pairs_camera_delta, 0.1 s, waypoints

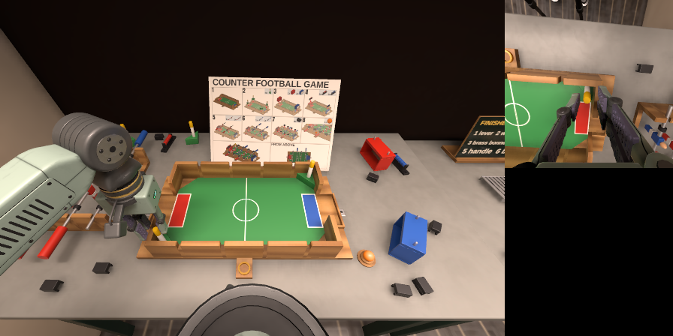R -223 133 470, -1 69 72, -100 4 -6, 30. Base. Head 0 46. Camera 547, 0 -69 -72

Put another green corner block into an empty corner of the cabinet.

position x=+0 y=-22 z=-23 rotation rx=-0.1 ry=+0.2 rz=+0.2 | base forward=+0 left=+1 turn_left=+0.0 | head pan=+0.3 tilt=-0.7
